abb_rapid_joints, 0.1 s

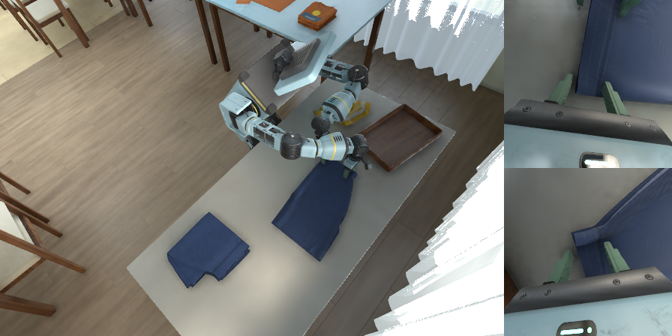R joints 132 5 -106 58 -79 86 51, 627 -52 16, 0 -10 -99, 1 -99 10, 58. L joints 135 8 -103 104 -106 73 102, 494 -56 19, 37 -11 -92, 0 -99 11, 56. Torso joints 291. Base. Camera 943 -878 1404, -43 32 -84, 72 69 -11
T_ROB_R: MoveAbsJ [132.2,4.7,-106.3,58.4,-78.8,85.7,51.4], vmax, fine, tool0;
T_ROB_R: g_MoveTo 58.1;
T_ROB_L: MoveAbsJ [134.9,7.6,-103.1,104.4,-105.7,72.9,101.9], vmax, fine, tool0;
T_ROB_L: g_MoveTo 56.2;
Set_torso [290.8];
Set_base [0.0,0.0,0.0];

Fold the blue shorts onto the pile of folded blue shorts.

T_ROB_R: MoveAbsJ [131.6,4.5,-106.6,58.0,-78.9,85.5,51.3], vmax, fine, tool0;
T_ROB_R: g_MoveTo 58.2;
T_ROB_L: MoveAbsJ [134.4,7.6,-103.5,104.1,-106.1,72.5,101.8], vmax, fine, tool0;
T_ROB_L: g_MoveTo 56.1;
Set_base [0.0,-0.1,0.0];
